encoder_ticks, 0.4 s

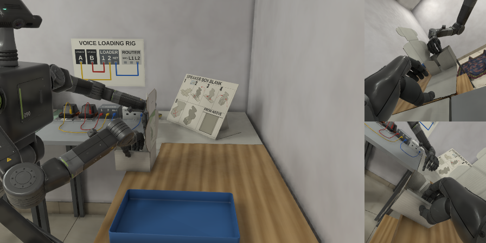R joints 55 26 -56 98 93 -60 -41, 424 49 79, -3 35 -93, -4 93 36, 11, tips 16 38 121, 21 63 125, 4 63 124, -12 64 120, -27 66 109. L joints 26 69 -37 72 -20 79 76, 409 362 55, 14 -70 -70, -21 67 -71, 40, tips 15 -19 125, 21 -74 125, 4 -74 125, -12 -75 122, -27 -77 109. Torso joints 270. Base. Camera 769 -998 555, -13 94 -31, 99 14 0
2675,2347,1407,3158,3106,1367,1580,11,16,38,121,21,63,125,4,63,124,-12,64,120,-27,66,109,2341,2836,1625,2868,1824,2950,2916,40,15,-19,125,21,-74,125,4,-74,125,-12,-75,122,-27,-77,109,270,0,0,2048

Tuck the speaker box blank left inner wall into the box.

2513,2342,1559,3096,3325,1404,1293,18,16,30,124,21,64,125,4,64,125,-12,65,121,-27,67,109,2356,2804,1617,2826,1791,2993,2870,39,15,-19,125,21,-74,125,4,-74,126,-12,-74,122,-27,-77,109,270,0,0,2048
